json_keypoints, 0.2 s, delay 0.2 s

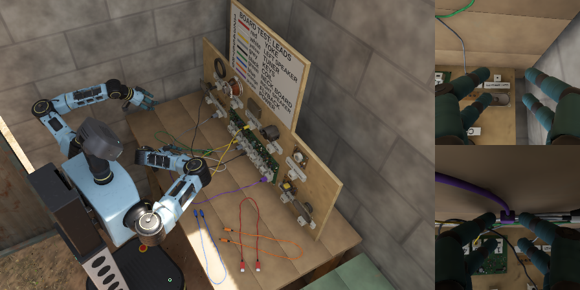R 446 100 28, 82 -8 -56, 9 100 0, 26, tips 19 -21 131, 19 21 131, -19 21 131, -19 -21 131. L 496 367 159, 71 -13 -69, 18 98 0, 40, tips 19 28 131, 19 -28 131, -19 -28 131, -19 28 131. Base. Camera -159 -811 1318, 45 49 -75, 73 -68 0
{"right": {"points": [347.2, 109.4, 95.0, 444.0, 77.4, 27.8, 448.2, 122.9, 27.7], "thumb": [18.7, -21.2, 131.2], "index": [18.6, 20.8, 130.9], "middle": [-18.6, 20.8, 131.0], "ring": [-18.6, -20.9, 130.8]}, "left": {"points": [411.0, 382.6, 242.0, 501.3, 397.2, 158.7, 490.7, 337.8, 158.7], "thumb": [18.7, 28.1, 130.6], "index": [18.6, -28.5, 130.8], "middle": [-18.6, -27.9, 131.0], "ring": [-18.6, 27.8, 130.8]}, "base": [0.0, 0.0, 0.000]}

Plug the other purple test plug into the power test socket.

{"right": {"points": [349.8, 108.9, 95.4, 447.2, 82.7, 28.1, 450.3, 116.8, 28.0], "thumb": [18.7, -14.2, 131.2], "index": [18.6, 14.4, 130.9], "middle": [-18.6, 14.3, 131.0], "ring": [-18.6, -15.6, 130.8]}, "left": {"points": [411.1, 382.7, 241.9, 501.4, 397.3, 158.6, 490.8, 337.8, 158.6], "middle": [-18.6, -28.1, 131.0], "ring": [-18.6, 27.9, 130.6]}}
